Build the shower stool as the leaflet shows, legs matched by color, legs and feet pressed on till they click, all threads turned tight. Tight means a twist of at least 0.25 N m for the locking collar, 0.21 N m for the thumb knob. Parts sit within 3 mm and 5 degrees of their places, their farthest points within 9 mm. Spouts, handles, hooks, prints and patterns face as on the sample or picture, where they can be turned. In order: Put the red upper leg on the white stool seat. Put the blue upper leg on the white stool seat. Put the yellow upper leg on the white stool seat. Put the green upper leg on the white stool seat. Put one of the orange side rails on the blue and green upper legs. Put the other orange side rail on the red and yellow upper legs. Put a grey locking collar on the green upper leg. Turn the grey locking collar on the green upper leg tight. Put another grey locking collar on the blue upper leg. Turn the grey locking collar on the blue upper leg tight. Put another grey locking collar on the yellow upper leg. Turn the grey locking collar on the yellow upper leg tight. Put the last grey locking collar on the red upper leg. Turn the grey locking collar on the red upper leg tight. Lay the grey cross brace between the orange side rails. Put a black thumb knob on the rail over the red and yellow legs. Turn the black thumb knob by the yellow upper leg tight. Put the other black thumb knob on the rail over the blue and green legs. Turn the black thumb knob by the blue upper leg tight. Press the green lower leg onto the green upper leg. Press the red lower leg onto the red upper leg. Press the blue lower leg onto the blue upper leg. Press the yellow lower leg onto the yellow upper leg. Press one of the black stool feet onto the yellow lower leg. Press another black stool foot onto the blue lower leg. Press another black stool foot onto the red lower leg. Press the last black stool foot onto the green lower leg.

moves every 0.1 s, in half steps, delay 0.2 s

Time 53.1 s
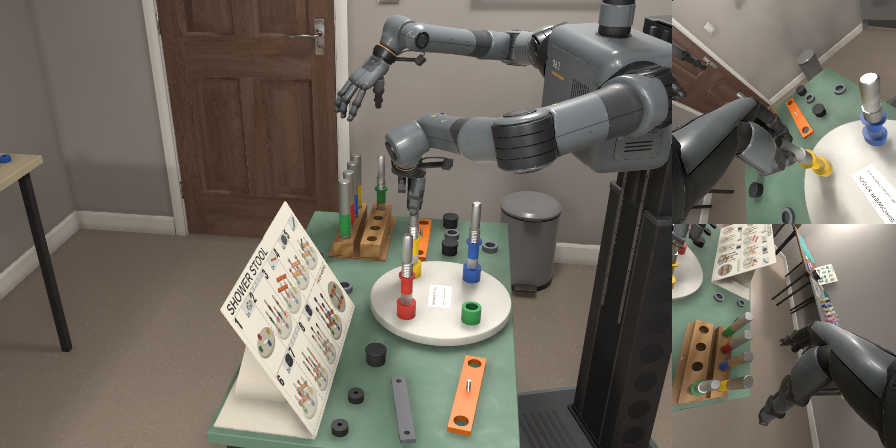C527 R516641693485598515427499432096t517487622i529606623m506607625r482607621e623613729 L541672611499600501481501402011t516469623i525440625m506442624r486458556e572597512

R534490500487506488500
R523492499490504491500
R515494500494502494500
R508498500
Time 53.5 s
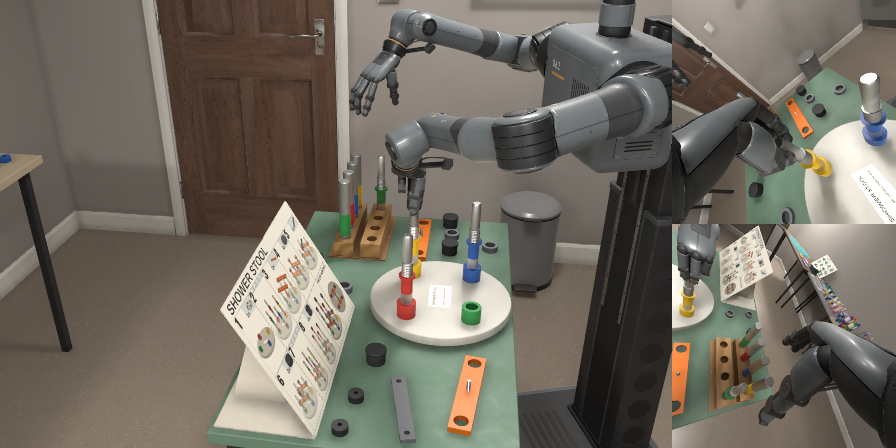C527 R526639693497600503422500437096t517487622i529606623m506607625r482607621e628616728 L541672611499600501481501402011t516469623i525440625m506442624r486458556e572597512

hold
hold
hold
hold
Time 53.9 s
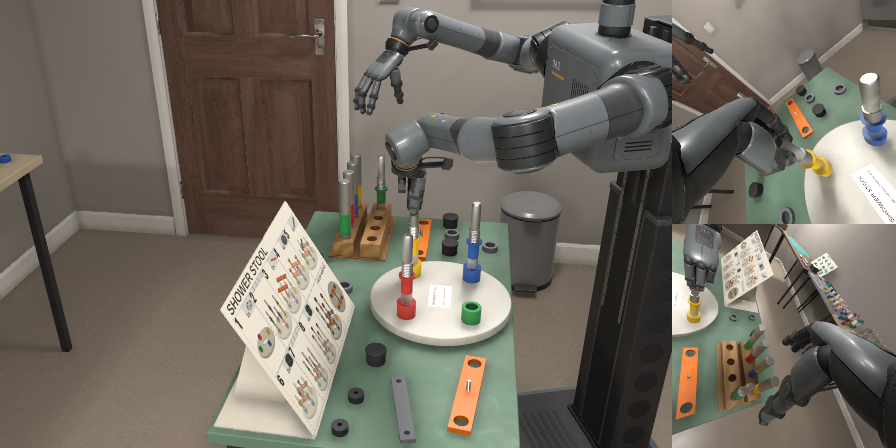C527 R528638693500600500422500438096t517487622i529606623m506607625r482607621e629617728 L541672611499600501481501402011t516469623i525440625m506442624r486458556e572597512

Rr501494501
Rr503467498
Rr505439475
Rr504447454
Rr502472452
Rr500493474
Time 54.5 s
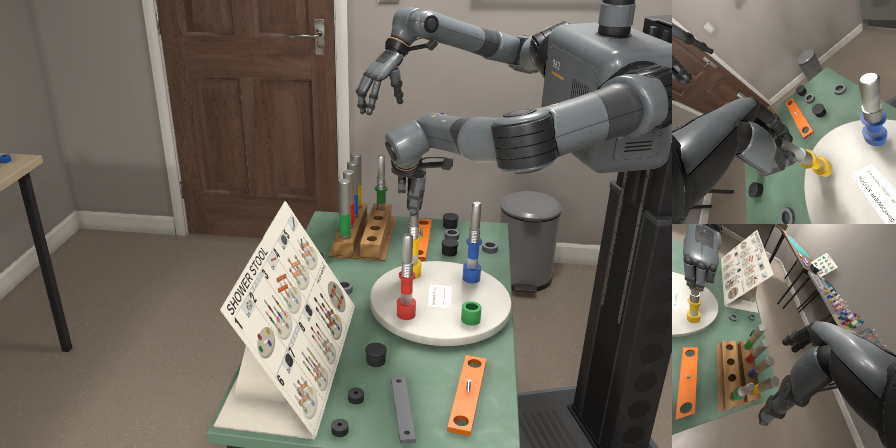C527 R528638693500600500422500438096t517487622i529606623m506607625r485568616e628617728 L541672611499600501481501402011t516469623i525440625m506442624r486458556e572597512

Rr500498492
Rr500500495
Rt500505501i500496501m500495500 Lt502485495i499508497m500507496
Rt500510502i499490501m500489500 L500498500t500499500i500501500m500501500
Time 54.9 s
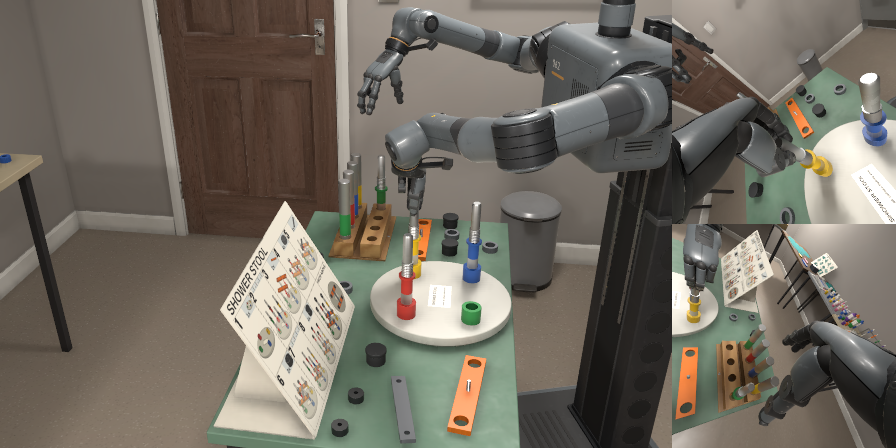C527 R528638693500600500422500438096t517487622i529606623m506607625r487540570e628617728 L541672611499600501481501402011t516469623i525440625m506442624r486458556e572597512

Rt500514502i499488501m500488500 Lt500501500i500499500m500499500
Rt500511501i499488500m500488500 L500500500t500501500i500498500m500498500
Rt500507500i499489500m500488500 Lt500501500i500498500m500498500
Ri499489500m500488500 Lt500502500i500498500m500497500
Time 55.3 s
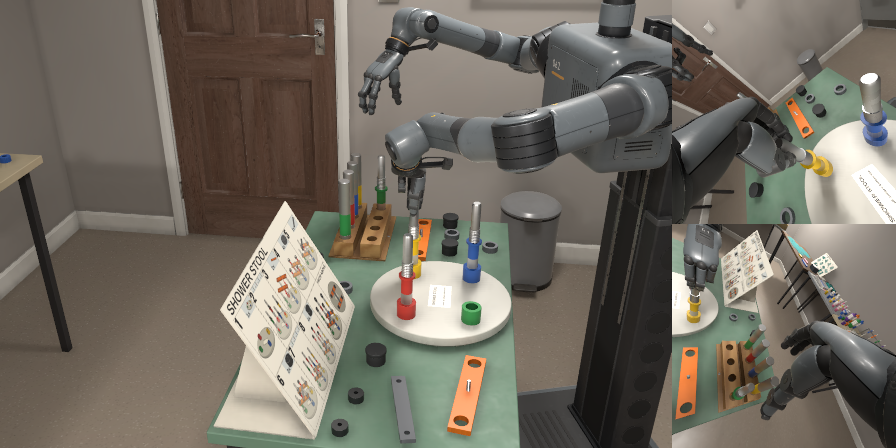C527 R528638693500600500422500438084t517496623i528596625m506597625r487540566e628617728 L541672611499600501481501402015t516472624i525439625m506441625r486458556e572597512

R500496500t500504498i499489500m500488500 L502488499t500507500i501492500m500491500r500501503
R500488500t500509500i499489500m500488500 L502464501t500509500i501489500m500488500r500501505
R502490501500498500500t500511500i500495500m500495500 L501448490t500505500r500501505e507468485
R502504501500496500500t500511500i500495500m500495500 L502444467i500496500m500495500r500501506
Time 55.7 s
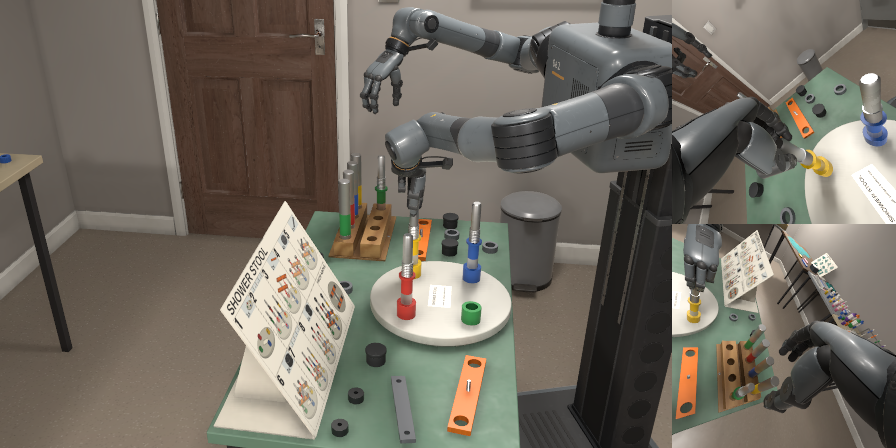C527 R528638693500600500422500438061t517504624i527581625m506582625r487540566e628617728 L541671611499600501481501402022t516475624i525435625m506437624r487458557e572596512

R500516500500492500500t500510500 L502454440r500501505
R501522498500490500500t500507499i499493499m500493499 L503474413r500501504
R501526498500490500500t499500500i500499500m500499500 L502490396r500500502
R501530498500488500500t500501500 L502494390e558488440
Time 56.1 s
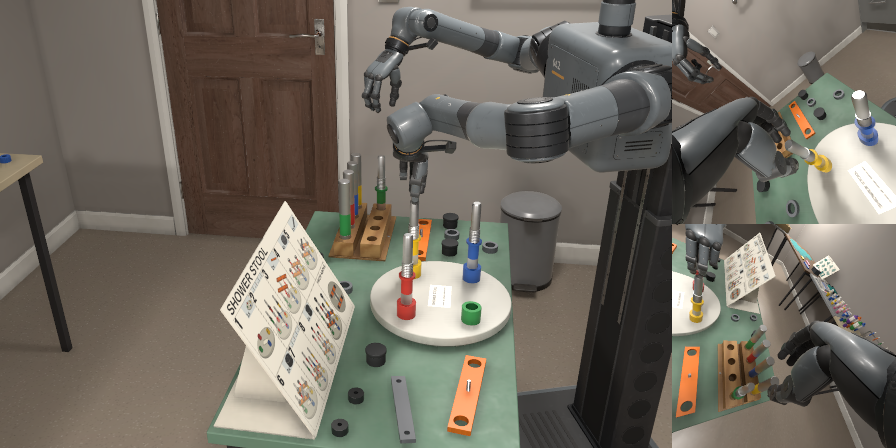C527 R528639693500600500424500435040t517517624i526574625m506574625r487540566e628617728 L541660604498600501481501402036t516480624i526427625m506427624r487460564e577590506

R501534498500486500500 L504496392499500498500e561486445
R500538500500486500500 L505496393e561490452
R501540502500486500500 L504498392e558488459
R502540501500484500500 L502496392e559486464
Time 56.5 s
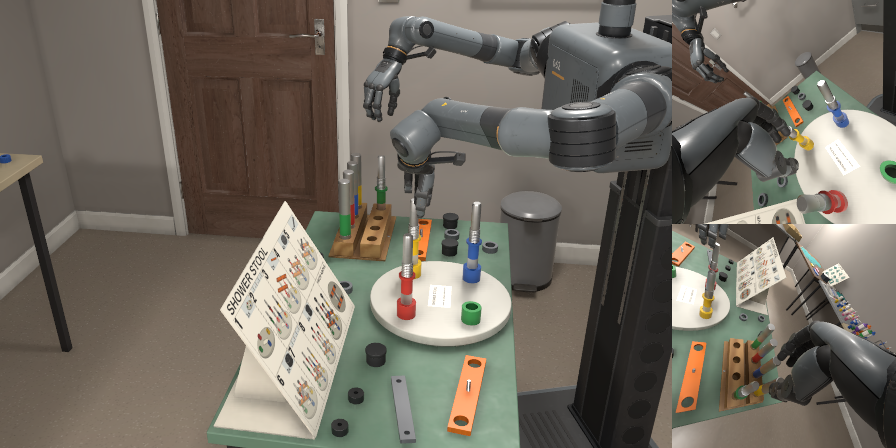C527 R528645693500600500430500428036t517520624i526572625m506572625r487540566e628618727 L542658581498600501481501402036t516480624i526427625m506427624r487460566e590588492

R500538500500484500500 L502496392e557486469
R500536500500484500500 L504498390
R500536500500486500500 L504496390
R500532500502488501500 L504496392
